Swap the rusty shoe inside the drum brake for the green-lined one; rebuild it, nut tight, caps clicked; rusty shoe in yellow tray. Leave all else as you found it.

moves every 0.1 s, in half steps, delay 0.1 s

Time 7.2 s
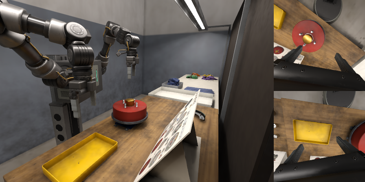C516 R448556374500600500519500598110e389471357 L491536460500600500519500598110e452455521

hold
R500496500 L500496500
R500486500e500486500 L500486500e500486500
R500472500e500472500 L501472502e500472500
R498458501e500458500 L499458503e500458500
R499448503e498452501 L498450501e498454501
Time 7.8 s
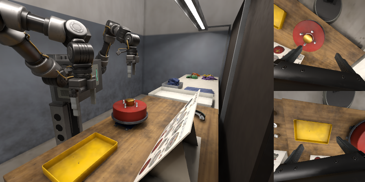C516 R448552374500600500519500598110e388466358 L491532460500600500519500598110e452450521

R501442502e498448504 L498442501e496450500
R500448500e499452503 L500448500e497454499
R500454500e498456501 L500454500e500456500
R500456500e500456500 L500456500e500456500
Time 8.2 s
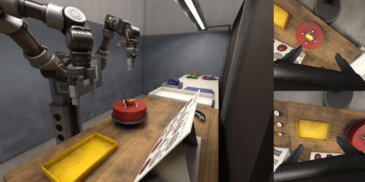C516 R448542374500600500519500598110e388456358 L491521460500600500519500598110e451441521

R500456500e500456500 L500456500e500456500
R500456500e500456500 L501456502e500456500
R498458501e500458500 L500458500e502458499
R500460500e502458499 L500460500e502458499
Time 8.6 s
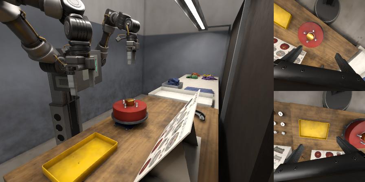C516 R448533374500600500519500598110e388447358 L491512460500600500519500598110e451432521

R500456500e500456500 L500456500e500456500
R500456500e500456500 L500456500e500456500
R499456503e500456500 L500456500e500456500
R499464503e502460496 L498464501e503458501
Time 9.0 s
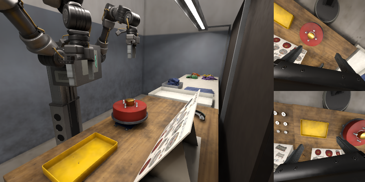C516 R448524374500600500519500598110e388438358 L491504460500600500519500598110e451423521

R501474502e506468494 L499476503e504464500
L501490502e504482500
hold
hold
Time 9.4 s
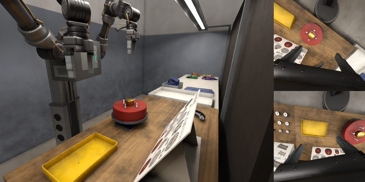C516 R448520374500600500519500598110e389434357 L491500460500600500519500598110e452419521

hold
hold
R498498501
B500500496
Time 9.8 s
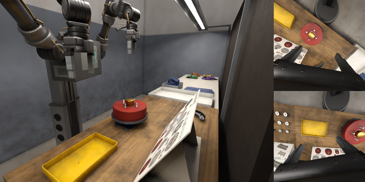C516 R448520374500600500519500598110e389434357 L491499460500600500519500598110e452419521

B499500486
B498500472
R496500498 L496498498 B497500458
R493500497 B496500446
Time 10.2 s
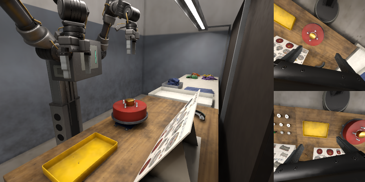C516 R441520371500600500524500597110e378434358 L489500455500600500524500597110e453419516

R493500497 L495498496 B496500436
B495500429
B495500424
R498498501 L498500501 B495500424
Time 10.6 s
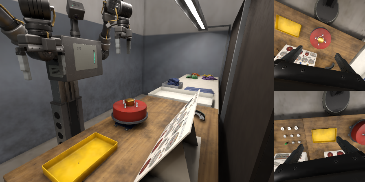C516 R413520362500600500542500591110e348435362 L477499435500600500542500591110e453419501

B495500425
B495500430
B495500436
B496500445
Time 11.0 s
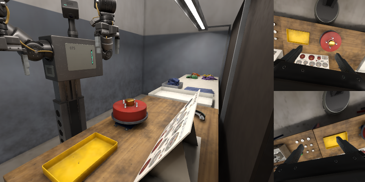C516 R378520359500600500563500578110e318435373 L457499415500600500563500578110e451419487

R504498502 B497500458
B498500470
L507500503 B499500485
R507500500 L507500503
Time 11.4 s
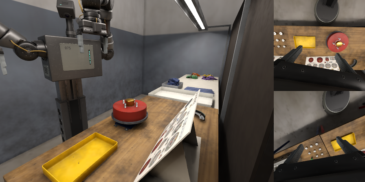C516 R364520361500600500570500572110e306435380 L448499409500600500570500572110e449419481

hold
hold
hold
hold
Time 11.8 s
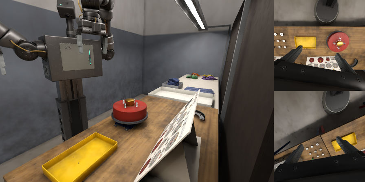C516 R365520360500600500570500572110e307434379 L449499409500600500570500572110e449419481

hold
hold
hold
hold
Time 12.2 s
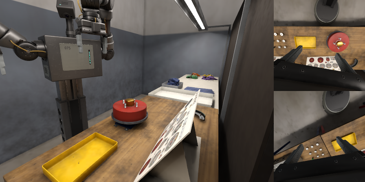C516 R365520360500600500570500572110e307434379 L449499409500600500570500572110e449419481

R498500501
R494502499501500497500
R490504495501502497500
R486504493501502494500e476512503
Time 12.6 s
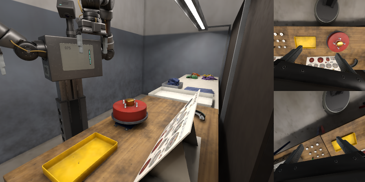C516 R364520360501600500570499572110e305436379 L449499409500600500570500572110e449419481

R480508491502504492500e468516506
R477512491503504491500e458524505
R473516491502504489500e456532505
R472520490504502488500e448538505
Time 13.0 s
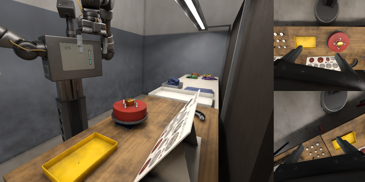C516 R361522358507600502571494570110e297440380 L449499409500600500570500572110e449419481

R473526491505502485500e446546504
R474534493506502484500e444554502
R479540497506500484500e446560501
R484548501507496481500e450574496
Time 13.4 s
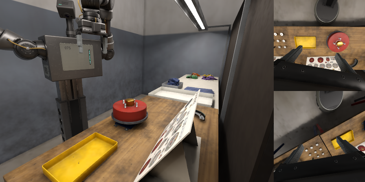C516 R355528357518598506571483569110e286451381 L449499409500600500570500572110e449418481

R492554503509494480500
R503558508509492480500
R515562512509488480500e472590482
R528566518509484477500e479602478
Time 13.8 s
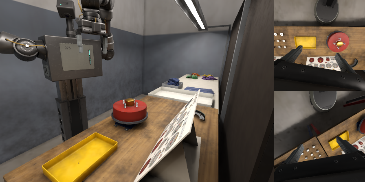C516 R354539358531594512564470570110e278468379 L449499409500600500570500572110e449418481

R541566523509480477500e494598473
R553564527508476478500e507596467
R563560531504472481500e524594460
R572556534503468482500e537586455
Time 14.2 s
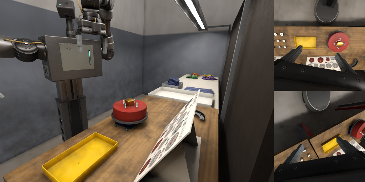C516 R365554363543587525544456578110e279488372 L449499409500600500570500572110e449419481

R578552540501464483500e550572451
R580546543499460484500e560562449 Le498498501
R580540543496458486500e571552447
R579532542491456489500e581532448
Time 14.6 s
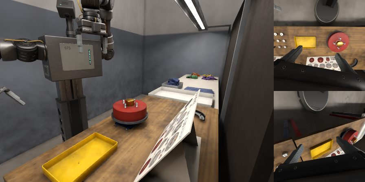C516 R379563370545582535520452586110e291501362 L449499409500600500569500572110e449418481

R572528542487454491500e590520447
R567522538486454493500e589506454
R558518531483454496500e593488457
R548514524480454499500e596474460
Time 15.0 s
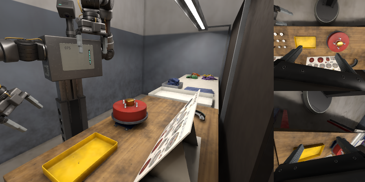C516 R395569378536584542485461591110e309503352 L449499409500600500570500572110e449418481

R539512516477456501500e591460468
R529510508475460502500e582452476
R521508496474462505500e578444481
R515502486473462506500e576440489
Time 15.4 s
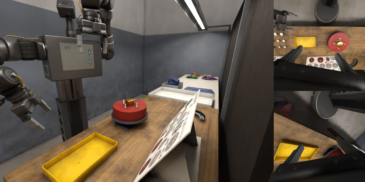C516 R401571380524590537462474589110e326494347 L449499409500600500570500572110e449418481

R506498477472466508500e568436494
R502494470472470508500e557434499
R497492466472474508500e554434506
R496490464475476509500e549436509
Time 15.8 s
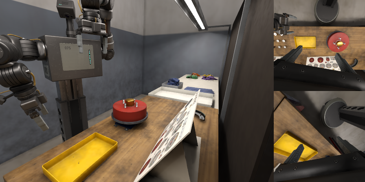C516 R402570374511597521441489580110e338481347 L449499409500600500570500572110e449418481

R493486464477480508500e541442512
R492484462479482509500e535446513
R492484465481486507500e528454513
R492486469483490506500e522462512
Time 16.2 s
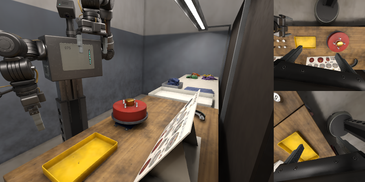C516 R401568368504599509432496573110e345470349 L449499409500600500570500572110e449418481

R494488475487492506500e515470509
R494490483491494504500e513478509
R497494488495496503500e509484506
R498496494497498502500
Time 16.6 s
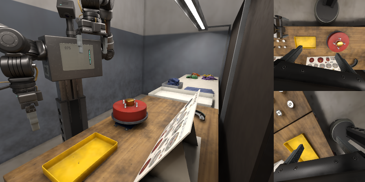C516 R399566363501600501429500570110e347465351 L449499409500600500570500572110e449418481

hold
hold
L505508504500484500460
L511516510500468500500
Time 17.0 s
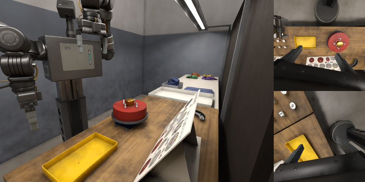C516 R399565362500600500428500570110e348465351 L449499409500600500569500572110e449419481

L519528514500448500500
L524534518500434500500e553514497
R501500502 L526540521500426500500e563520495
L527540520500422500500
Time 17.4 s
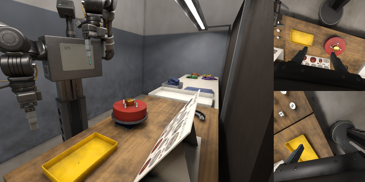C516 R399565363500600500428500570110e348465351 L453506413500600500530500595070e458421481

L527540520500420500500
L526540521500420500500
L524540523500420500500
L526540521500420500500
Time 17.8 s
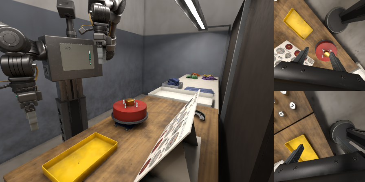C516 R399565363500600500428500570110e348465351 L458515417500600500475500597070e470425481

L527542523502420499500
L528542522502420499500
L526542521500420500500
L526540521500420500500e544526505
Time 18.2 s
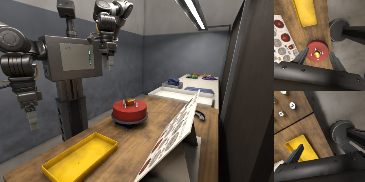C516 R399565363500600500428500570110e348465351 L463522421500600500432500573070e480431481

L526540521500420500500
L526540521500420500500
L526540521500420500500
L527540520500420500500
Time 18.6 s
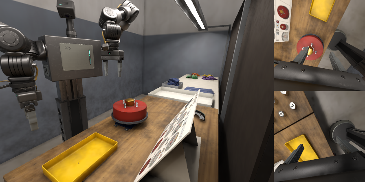C516 R399565363500600500428500570110e348465351 L469531425499600500402499519070e489438482

L526542521502420499500
L527542523502420499500e535530506
L526540521500420500500
L526540521500418500500
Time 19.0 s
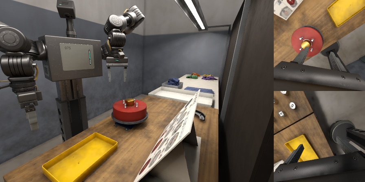C516 R399565363500600500428500570110e348464351 L475540430499600500407500463070e497444483

L526542521500420500500
L528542522500420500500
L528540522502420499500e531534511
L526540521502420499500e525532510
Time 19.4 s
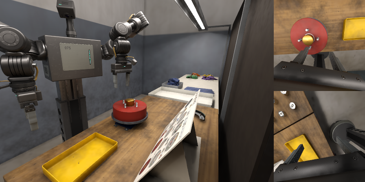C516 R399565363500600500428500570110e348465351 L480547433499600500435500424070e504452485

L526542521499420498500e526534512
L526542521499420498500
L525538520500424500500
L522534519500432500500
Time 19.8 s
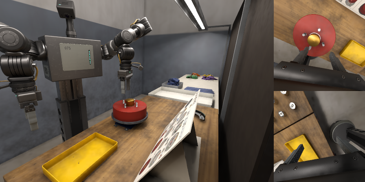C516 R399565363500600500428500570110e348465351 L485556437500600500486500401070e510460488

L519526514500448500500
L511518510500464500500
L505508504500480500500
L501502502
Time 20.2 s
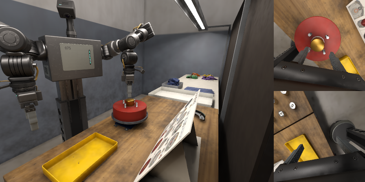C516 R399565363500600500428500570110e348465351 L488561440499600500520500402070e513464490

hold
hold
L503520508502498499500
L504540514502496499500
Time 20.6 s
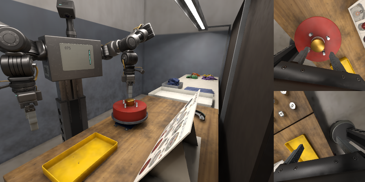C516 R399565363500600500428500570110e348465351 L488562440500600500522500402070e513465489

L504554514e511534495
L504554509500498500500e507532493
L502548503e506530491
L501542502e505528492
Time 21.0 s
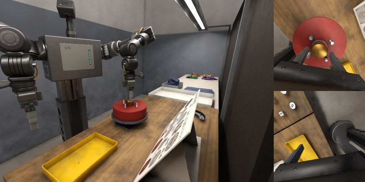C516 R399565363500600500428500570110e348465351 L489571442500600501523501403070e515472488

L500524500
hold
hold
L500500500500500500460
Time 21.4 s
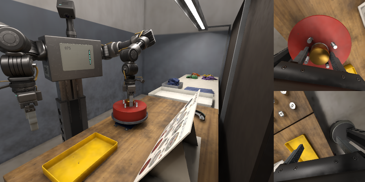C516 R399565363500600500428500570110e348465351 L489576442500600501523501403070e515474487

L500500500500500500460
L500500500500500500460
L500500500500500500460
L498500501500500500490
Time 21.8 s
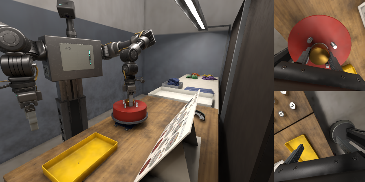C516 R399565363500600500428500570110e348465351 L489576442500600501523501403057e515474487

L498500501500500500490
L500500500500500500490
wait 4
L500478500
L500454500
L500432500
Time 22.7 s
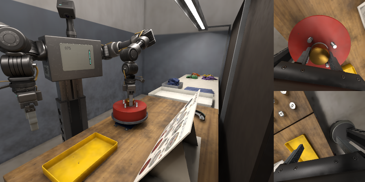C516 R399566362500600500428500570110e348465351 L489572442500600501523501403057e515471488

L506432501
L532442498500506500500
L562462496500510500500
L587500494500514500500
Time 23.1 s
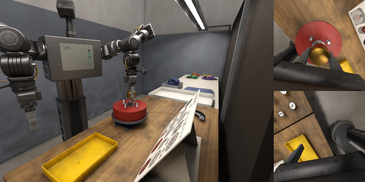C516 R399565363500600500428500570110e348465351 L495560442500600500520500402057e515464493

L597532495500516500500e515520512
L602552496500516500500e515532505
L603554493499516498500e514540500
L600556493499516498500e516556499
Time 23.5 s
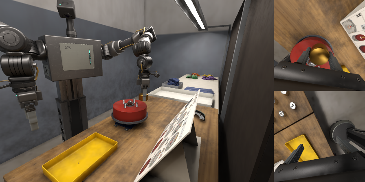C516 R399565363500600500428500570110e348465351 L515568441499600501509501400057e518470495

L598558494499516498500e516566495
L586568497499514498500e513574491
L570578498499512498500e507574486
L547584499
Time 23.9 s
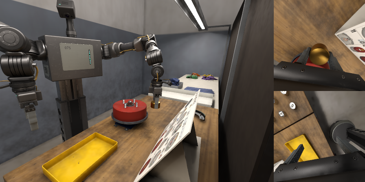C516 R399565363500600500428500570110e348465351 L534584439499600501498501400057e520484493

L527584497499504498500
L509584499e498572489
L502580499e498568489
L498566501e496552493
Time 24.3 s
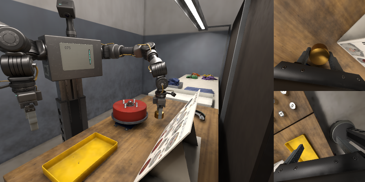C516 R399565362500600500428500570110e348464351 L536598439500600500497500400057e520497490

L500548500
L500522500
L498510501
hold
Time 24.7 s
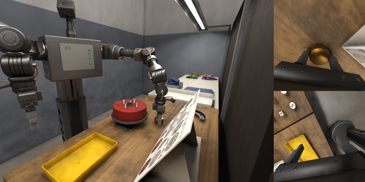C516 R399565363500600500428500570110e348465351 L536605439500600500497500400057e519502489

hold
hold
R516500514e512510497 L500502500500500500513
R533502529e529520493 L500498500
R553502545e553528494 L499482498
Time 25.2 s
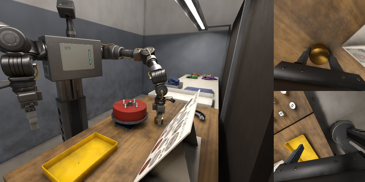C516 R402566365500600500428500570110e351467350 L536605439500600500497500400058e519502489

R566502558e575520502 L502460499
R577502567e594508513 L500432500
R582502571501500497500e599498524 L498414504500498500500
R583500573 L486404511501488502500
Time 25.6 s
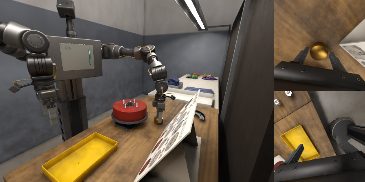C516 R415566375500600500428500570110e368469352 L536595439500600500497500400070e521493491

R583500573 L470406524501476502540
R582502571 L451420539501460502500
R583502573502500499500 L435438551499446503500
R582502571e589502550 L425456560499438503500
